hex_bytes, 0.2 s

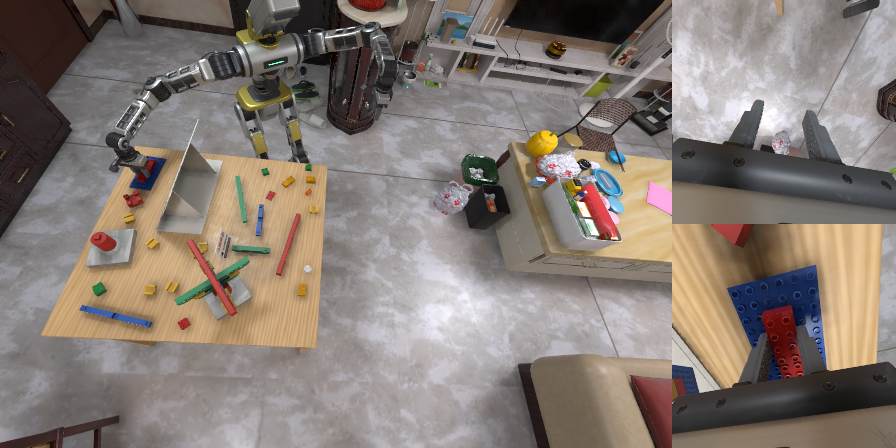R -772 1143 822, 0 100 0, -99 0 10, 30. L 281 846 1032, 0 100 0, -5 0 100, 47. Base. Camera 1174, 10 88 47, 99 -12 0

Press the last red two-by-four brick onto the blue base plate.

7FF7FC8188107FA7F6FFB800800800800800800917800800800
